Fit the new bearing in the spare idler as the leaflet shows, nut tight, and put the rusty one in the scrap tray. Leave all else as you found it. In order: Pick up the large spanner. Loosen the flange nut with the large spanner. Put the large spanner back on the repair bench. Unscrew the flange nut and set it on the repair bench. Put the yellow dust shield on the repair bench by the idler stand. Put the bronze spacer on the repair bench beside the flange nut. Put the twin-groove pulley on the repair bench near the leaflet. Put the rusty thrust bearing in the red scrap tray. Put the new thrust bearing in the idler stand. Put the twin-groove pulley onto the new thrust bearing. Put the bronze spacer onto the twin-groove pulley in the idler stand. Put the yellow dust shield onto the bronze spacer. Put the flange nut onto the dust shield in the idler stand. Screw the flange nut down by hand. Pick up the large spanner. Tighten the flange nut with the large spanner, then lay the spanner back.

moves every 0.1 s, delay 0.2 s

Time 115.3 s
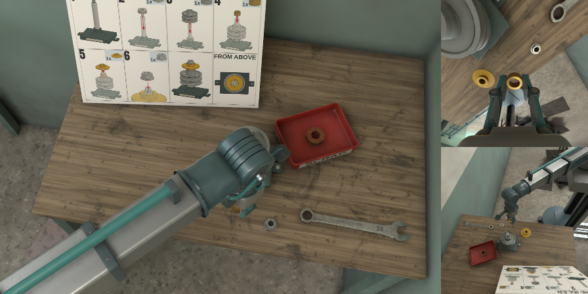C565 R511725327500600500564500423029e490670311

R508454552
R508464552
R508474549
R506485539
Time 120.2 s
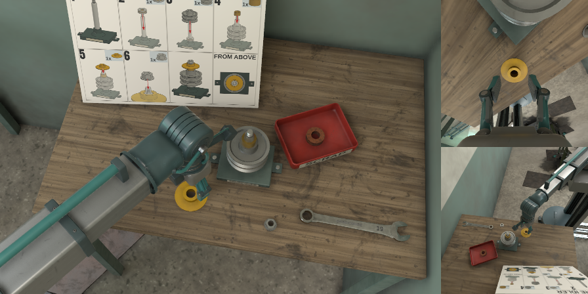C565 R487735339500600500564500423054e469676322

R499505499
hold
hold
hold
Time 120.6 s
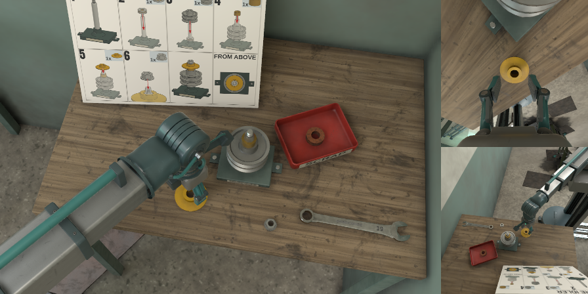C565 R485738339500600500564500423054e468679321

R500507500
R500514500
R500519500
R500519500
R500515500
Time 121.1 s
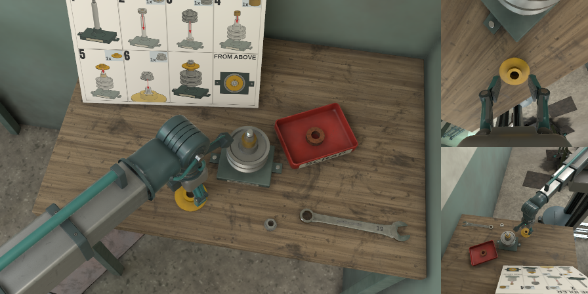C565 R485741339500600500564500423054e468681321

R500510500
R500506500
hold
hold
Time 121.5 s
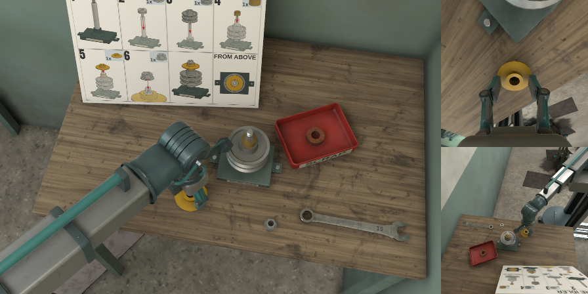C565 R485746339500600500564500423054e468685321

R500500500500500500474
hold
hold
hold
hold
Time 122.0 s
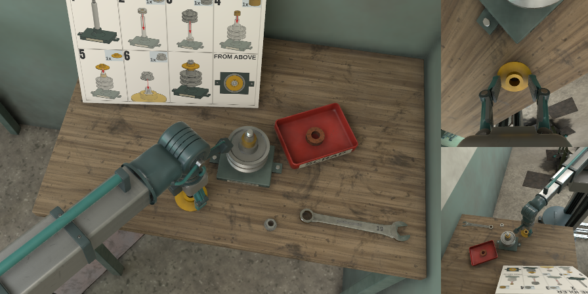C565 R485746339500600500564500423053e468686321

hold
hold
R500500500500500500494
hold
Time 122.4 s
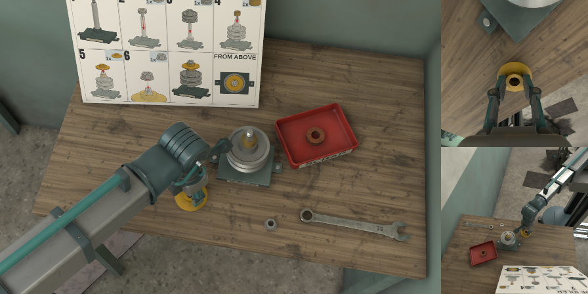C565 R485746339500600500564500423033e468686321

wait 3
R500494500
R501486500
R501470501
R503456501
R506444504
R511439507
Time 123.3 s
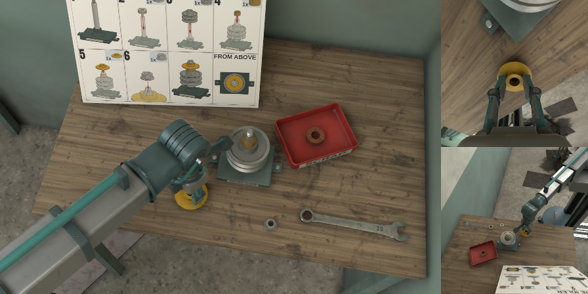C565 R486742339500600500564500423033e468682321

R517439511
R523441515
R530446519
R536451523
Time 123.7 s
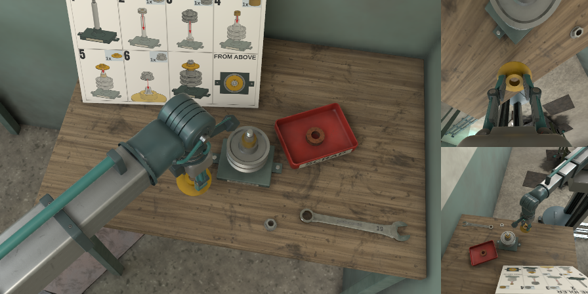C565 R489723341500600500564500423033e471666323

R542460527
R545469529
R542481527
R537491524
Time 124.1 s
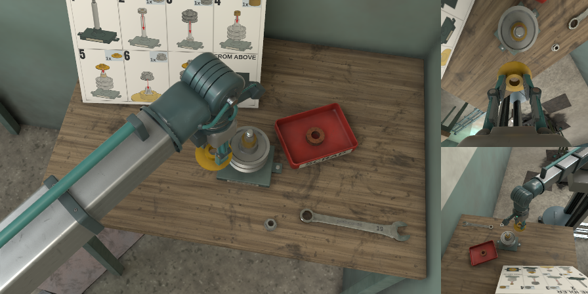C565 R500706348500600500564500423033e482651330

R528499517
R519504512
R511507507
R505506503
